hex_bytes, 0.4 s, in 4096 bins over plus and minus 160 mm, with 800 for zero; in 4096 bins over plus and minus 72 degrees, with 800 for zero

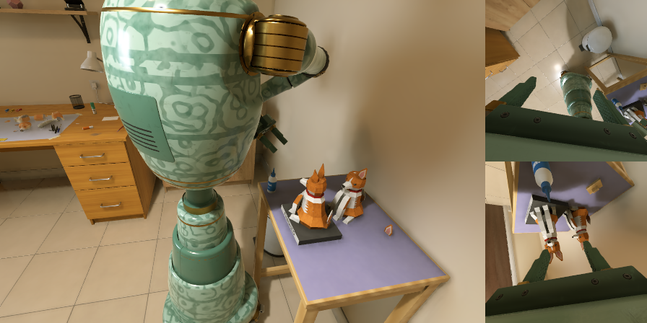R 144 390 746, 68 55 -50, 62 -6 78, 64. L -73 242 1144, 0 100 0, 81 0 -58, 110. Base. Camera 606, 1 53 85, 100 -3 0

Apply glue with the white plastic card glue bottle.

C887918777D67497A26A5800800800800800800000800800800
